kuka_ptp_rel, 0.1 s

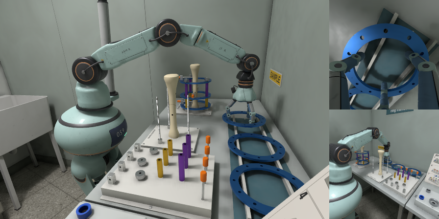R joints -13 60 54 -1 62 15, 649 148 17, 0 0 -100, 100 -3 0, 105, tips 0 -57 148, 53 32 151, -54 32 150. Torso joints 313. Base. Camera 544 -685 349, -29 90 -33, 96 29 -6

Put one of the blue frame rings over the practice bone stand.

PTP_REL {A1 0.40, A2 -3.61, A3 4.35, A4 0.04, A5 -0.73, A6 1.13}
GRIP(142.1)
SET_thumb({thumb_x 0.0, thumb_y 0.3, thumb_z 1.0})
